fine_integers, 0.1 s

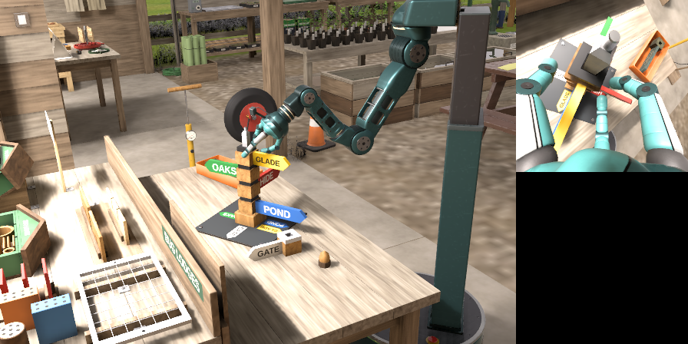R 540 266 285, 63 -15 -76, -23 -97 1, 66, tips 0 -80 153, 19 11 153, -19 11 153. Base. Camera -89 1878 892, 34 -86 -38, -94 -35 -5
54034,26622,28469,28552,-3236,10467,6577,0,-7963,15254,1887,1089,15257,-1918,1107,15282,0,0,0

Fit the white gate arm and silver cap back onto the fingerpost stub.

51875,27319,30694,28087,-2279,10823,6550,0,-7968,15250,1862,1064,15246,-1894,1082,15270,13,0,-4
